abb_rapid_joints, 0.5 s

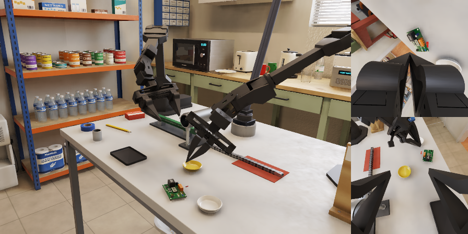R joints 43 23 87 52 41 112, 405 -3 1004, 7 77 -63, 99 -15 -8, 66. L joints 48 17 108 -60 29 132, 460 146 932, 70 -16 -70, -36 76 -54, 0. Camera 915 603 1256, -63 -71 -31, -75 66 2
T_ROB_R: MoveAbsJ [43.0,22.6,86.5,51.7,41.4,112.5], vmax, fine, tool0;
T_ROB_R: g_MoveTo 66.0;
T_ROB_L: MoveAbsJ [48.5,16.8,108.3,-60.0,28.5,131.9], vmax, fine, tool0;
T_ROB_L: g_MoveTo 0.0;

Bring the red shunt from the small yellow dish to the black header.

T_ROB_R: MoveAbsJ [44.0,32.1,73.4,41.4,44.5,122.6], vmax, fine, tool0;
T_ROB_L: MoveAbsJ [47.0,16.8,111.2,-75.5,25.8,133.5], vmax, fine, tool0;
